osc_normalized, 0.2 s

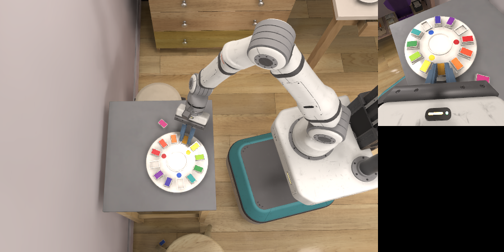R 496 -112 833, 38 53 -75, 82 -58 0, 19. Base. Camera 570 260 2072, -7 -32 -95, -97 24 0

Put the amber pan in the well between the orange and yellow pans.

[0.001, 0.000, 0.000, 0.004, 0.015, 0.000, 0.31, 0.000, 0.000, 0.000]
